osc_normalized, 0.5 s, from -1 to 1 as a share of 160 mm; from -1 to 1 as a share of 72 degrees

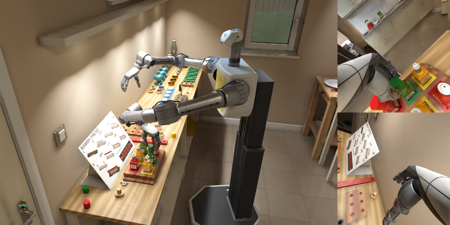R 682 -334 1163, 0 0 -100, 88 48 0, 104, tips 9 -10 133, 25 112 135, 6 113 135, -11 113 131. L 547 162 997, 0 0 -100, 88 -47 0, 39, tips 14 -23 134, 26 -79 135, 6 -78 135, -11 -44 71. Base. Camera 507 1441 1915, -4 -88 -48, -100 5 0

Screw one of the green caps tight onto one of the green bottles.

[0.000, -0.002, 0.000, 0.000, 0.000, 0.000, -1.00, 0.000, 0.000, 0.000, 0.000, 0.000, 0.000, 0.000, 0.000, 0.000, 0.000, 0.000, 0.000, -0.002, -0.010, 0.001, -0.001, 0.002, 0.808, 0.24, 0.000, 0.000, 0.000, 0.000, 0.000, 0.000, 0.000, 0.000, 0.000, 0.000, 0.000, 0.000, 0.000, 0.000, 0.000]
